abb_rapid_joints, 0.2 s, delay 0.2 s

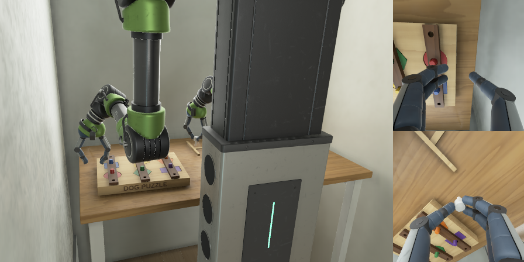R joints -13 10 93 25 -73 140, 560 -67 116, -1 0 -100, -61 -79 1, 12, tips 0 -14 144, 12 15 146, -12 15 146. L joints 11 -5 108 -38 -91 -110, 432 358 103, 1 0 -100, 7 100 0, 39, tips 0 29 146, 12 -27 147, -12 -27 147. Torso joints 716. Base. Camera -674 340 563, 90 -30 -31, -30 -95 4
T_ROB_R: MoveAbsJ [-12.8,10.5,93.4,25.2,-72.8,139.8], vmax, fine, tool0;
T_ROB_R: g_MoveTo 11.6;
T_ROB_R: Set_thumb [0.0,-13.9,144.2];
T_ROB_R: Set_index [11.5,15.0,146.0];
T_ROB_R: Set_middle [-11.5,14.7,146.3];
T_ROB_L: MoveAbsJ [10.9,-4.5,108.4,-38.4,-91.0,-109.8], vmax, fine, tool0;
T_ROB_L: g_MoveTo 38.8;
T_ROB_L: Set_thumb [0.0,28.6,145.7];
T_ROB_L: Set_index [11.5,-27.3,146.7];
T_ROB_L: Set_middle [-11.5,-27.4,147.2];
Set_torso [715.9];
Set_base [0.0,0.0,0.0];

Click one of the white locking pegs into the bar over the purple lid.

T_ROB_R: MoveAbsJ [-25.4,18.0,82.1,18.5,-64.2,150.9], vmax, fine, tool0;
T_ROB_R: g_MoveTo 0.0;
T_ROB_R: Set_thumb [0.0,1.2,137.5];
T_ROB_R: Set_index [11.5,3.0,141.6];
T_ROB_R: Set_middle [-11.5,2.1,141.0];
T_ROB_L: MoveAbsJ [10.8,-4.5,108.3,-38.4,-90.9,-109.7], vmax, fine, tool0;
T_ROB_L: g_MoveTo 39.0;
T_ROB_L: Set_thumb [0.0,28.4,145.7];
T_ROB_L: Set_index [11.5,-27.0,146.7];
T_ROB_L: Set_middle [-11.5,-26.7,147.1];
